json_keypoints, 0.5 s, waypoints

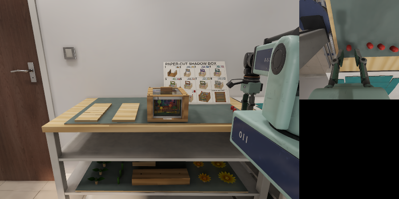R -99 -458 861, 0 0 -100, -3 -100 0, 31. Base. Camera 371 268 1108, -1 -97 -25, -100 1 -1
{"arm": {"points": [-99.3, -458.1, 981.1, -98.6, -432.0, 861.2, -100.2, -483.5, 861.0]}, "base": [0.0, 0.0, 0.000]}

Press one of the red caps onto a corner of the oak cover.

{"arm": {"points": [-98.0, -457.8, 945.7, -97.2, -431.8, 825.8, -98.9, -483.2, 825.6]}, "base": [-0.2, 0.0, 0.000]}
